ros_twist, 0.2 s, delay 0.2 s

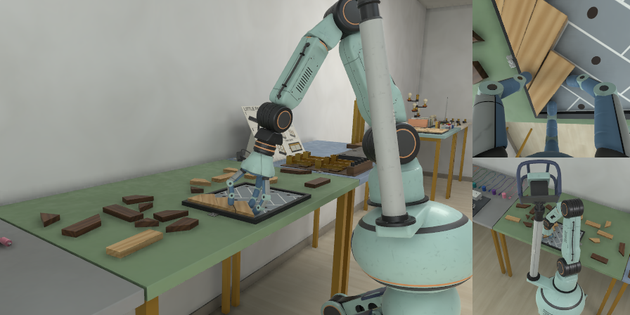R 246 305 826, 19 21 -96, -67 -69 -28, 61, tips 0 -44 147, 30 19 146, -31 20 146. Base. Camera -335 1126 1130, 59 -79 -17, -80 -61 2

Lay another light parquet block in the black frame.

twist: {linear: {x: 0.004, y: 0.002, z: 0.019}, angular: {x: 0.00, y: 0.00, z: 0.00}}
gripper: {position: 0.068}
thumb: {thumb_x: 0.000, thumb_y: 0.000, thumb_z: 0.000}
index: {index_x: 0.008, index_y: 0.006, index_z: 0.001}
middle: {middle_x: -0.011, middle_y: 0.001, middle_z: 0.001}
cmd_vel: {linear: {x: 0.000, y: 0.000}, angular: {z: 0.00}}
